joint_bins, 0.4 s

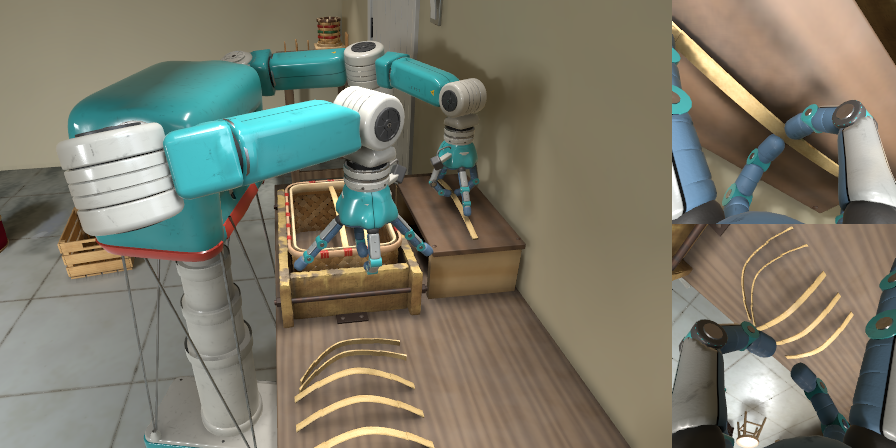R joints 96 84 -81 112 -72 88 -60, 416 -336 227, -1 0 -100, 32 -95 -1, 21, tips 0 -17 111, 92 0 112, 0 17 111, -95 0 110. L joints 97 22 -84 54 -79 85 -116, 570 62 144, 0 0 -100, -97 -24 0, 6, tips 0 11 110, 92 0 112, 0 -9 110, -91 0 112. Torso joints 391. Base. Camera 467 -929 628, -14 86 -49, 99 14 -3

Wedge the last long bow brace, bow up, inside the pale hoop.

128 128 128 128 128 128 128 43 128 128 128 128 128 128 128 128 128 128 128 128 141 148 128 186 136 130 169 0 128 128 128 122 128 132 128 128 129 134 128 132 128 128 128 128
